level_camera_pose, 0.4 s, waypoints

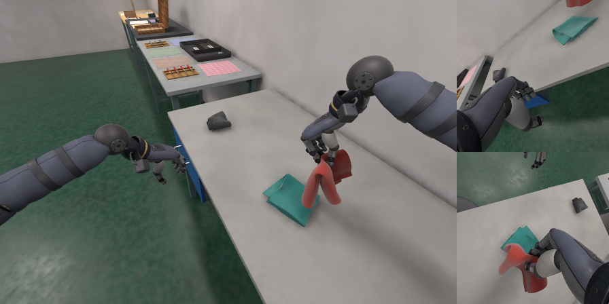R 244 365 369, 34 91 -24, -75 41 52, 5, tips 15 28 125, 20 48 125, 3 48 126, -13 47 122, -28 49 110. L -180 480 421, 1 100 0, -74 1 -67, 42, tips 15 -18 124, 21 -75 126, 4 -75 126, -13 -76 122, -27 -78 109. Base. Head 0 42. Camera 1387, 0 67 74, 100 0 0
R561591342534591476425541552005t500500500i500500500m500500500r500500500l500500500 L455620355501600500426501433042t500500500i500500500m500500500r500500500l500500500 B500500500 E500500

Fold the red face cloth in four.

R561591342534591476425541552000t502524493i500490496m501494496l500501500 B520502645
